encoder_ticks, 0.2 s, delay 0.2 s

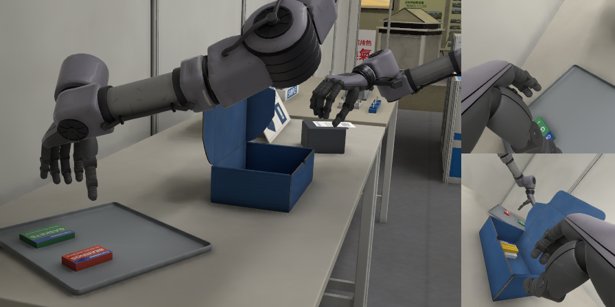R joints -40 33 105 -71 51 73, 229 -190 972, 20 46 -87, 36 79 50, 31, tips 15 24 125, 23 70 126, 5 69 126, -13 69 122, -33 71 110. L joints 2 42 64 -98 55 116, 454 438 920, -2 -8 -100, -87 50 -2, 89, tips 15 5 125, 25 -98 126, 5 -99 126, -15 -99 122, -38 -95 107. Torso joints 617. Base. Camera -268 1232 1242, 46 -85 -24, -88 -48 3
1595,2420,3241,1240,2632,2881,31,15,24,125,23,70,126,5,69,126,-13,69,122,-33,71,110,2074,2525,2776,935,2669,3372,89,15,5,125,25,-98,126,5,-99,126,-15,-99,122,-38,-95,107,617,0,0,2048

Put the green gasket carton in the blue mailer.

1594,2421,3242,1241,2632,2881,31,15,24,125,23,70,126,5,69,126,-13,70,122,-33,70,110,2192,2502,2623,891,2645,3406,89,15,6,125,25,-98,126,5,-99,126,-15,-99,122,-39,-97,106,617,0,0,2048
